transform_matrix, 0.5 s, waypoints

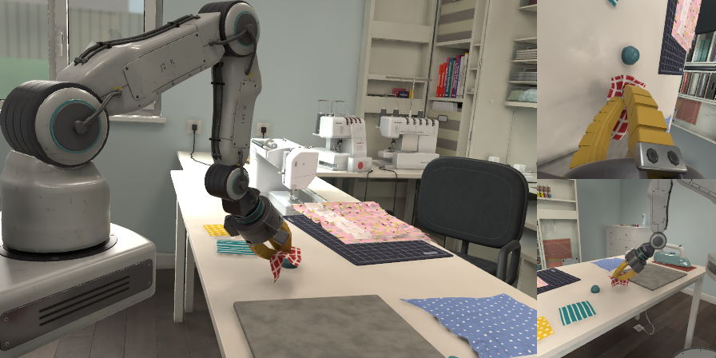R 543 -83 67, 70 -12 -71, 70 -12 71, 4. Camera -347 -562 412, 85 50 -18, 51 -86 6
matrix: 0.173 0.696 0.697 0.543 0.985 -0.124 -0.120 -0.083 0.003 0.708 -0.707 0.067; gripper: 0.004

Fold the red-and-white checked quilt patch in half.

matrix: 0.156 0.694 0.703 0.523 0.987 -0.141 -0.079 -0.053 0.044 0.706 -0.706 0.037; gripper: 0.005
